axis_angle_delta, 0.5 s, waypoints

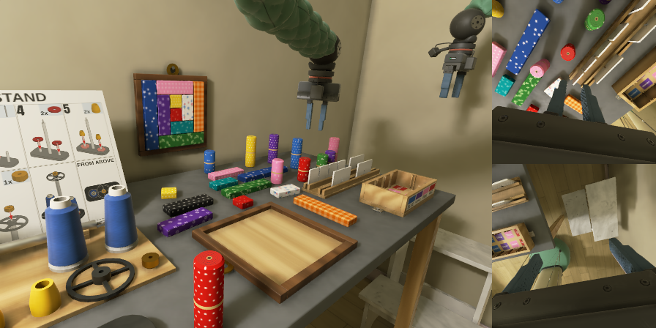R 545 -456 288, 0 0 -100, 0 -100 0, 110. L 740 -11 185, 0 0 -100, -89 -45 0, 24. Base. Camera 232 692 317, 72 -63 -29, -65 -76 5

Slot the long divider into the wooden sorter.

right position: 0.0 0.0 0.0; rotation: -0.54 -0.79 -0.28 0.1
left position: -3.0 -5.3 -5.7; rotation: 0.00 0.00 -1.00 23.8
base: 0.0 0.0 0.0
